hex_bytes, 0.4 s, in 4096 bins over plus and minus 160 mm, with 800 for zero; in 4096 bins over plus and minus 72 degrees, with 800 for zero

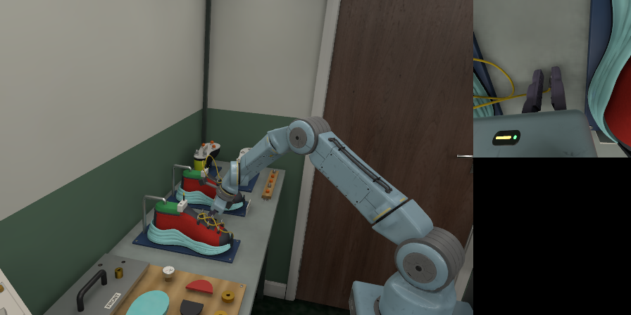R -53 609 1096, -47 88 6, 12 -1 99, 14. Camera 630, 2 33 94, 100 -7 0

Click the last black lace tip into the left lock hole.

82280A7747F081F817CE3
